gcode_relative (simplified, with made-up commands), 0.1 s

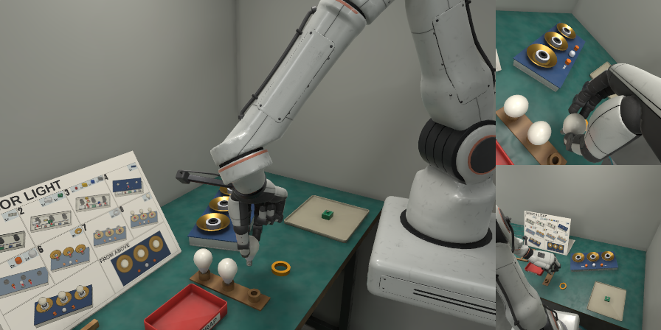R 449 133 124, 2 -1 -100, 19 -98 2, 34, tips 20 37 176, 34 91 178, 9 94 178, -14 61 79, -31 60 72. Base. Camera 151 775 594, 39 -84 -37, -91 -41 -1

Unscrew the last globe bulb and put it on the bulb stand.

G91 G1 X-11.3 Y9.5 Z-1.4 A0.0 B0.3 C-2.6 S19.9
